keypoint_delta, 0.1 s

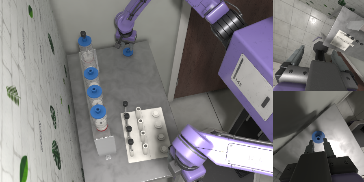R -49 1207 1034, 4 99 13, 97 0 -25, 34. L 125 836 256, 0 100 0, -44 0 90, 94. Base. Camera 2020, 0 85 53, 100 0 0

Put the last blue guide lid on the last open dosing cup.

R501527505499500499499500499 L500500500 B500500500
